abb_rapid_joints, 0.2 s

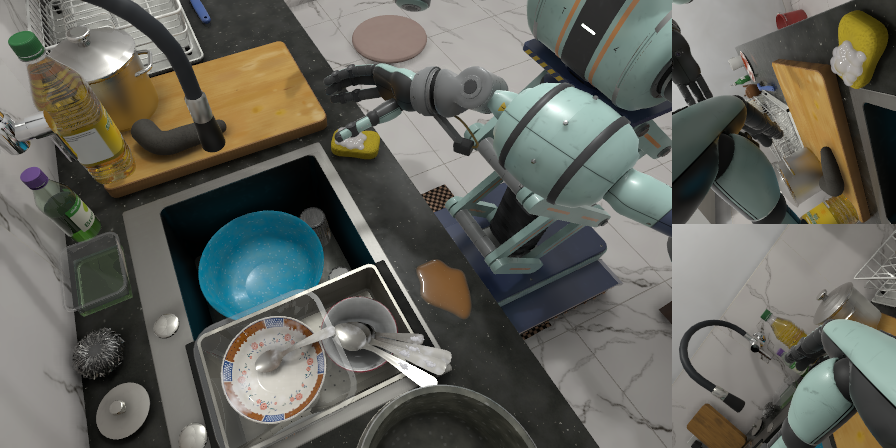R joints 21 54 12 133 -118 52 -77, 507 -260 439, 46 89 -6, 89 -46 1, 96, tips 15 -12 123, 21 106 124, 4 106 125, -13 107 122. L joints 103 38 -92 113 62 -31 -44, 588 -18 358, 91 -25 -32, 32 93 18, 96, tips 15 12 123, 21 -106 124, 4 -106 125, -13 -107 122. Torso joints 257. Camera 783 458 836, -19 -51 -84, -91 41 -5
T_ROB_R: MoveAbsJ [21.0,54.0,12.3,133.4,-118.0,52.5,-77.4], vmax, fine, tool0;
T_ROB_R: g_MoveTo 96.0;
T_ROB_R: Set_thumb [14.9,-12.0,123.1];
T_ROB_R: Set_index [21.1,105.6,124.2];
T_ROB_R: Set_middle [3.9,106.3,125.3];
T_ROB_R: Set_ring [-12.6,106.7,121.6];
T_ROB_L: MoveAbsJ [103.3,38.4,-91.6,113.3,62.1,-30.8,-44.2], vmax, fine, tool0;
T_ROB_L: g_MoveTo 96.0;
T_ROB_L: Set_thumb [15.0,12.0,123.1];
T_ROB_L: Set_index [21.1,-105.7,124.2];
T_ROB_L: Set_middle [4.0,-106.2,125.3];
T_ROB_L: Set_ring [-12.5,-106.9,121.5];
Set_torso [257.2];

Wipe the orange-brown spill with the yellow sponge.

T_ROB_R: MoveAbsJ [21.1,54.0,12.3,133.4,-117.9,52.5,-77.4], vmax, fine, tool0;
T_ROB_L: MoveAbsJ [109.9,33.0,-95.9,108.9,82.3,-36.2,-54.3], vmax, fine, tool0;
T_ROB_L: Set_thumb [15.0,11.9,123.1];
T_ROB_L: Set_index [21.1,-105.6,124.2];
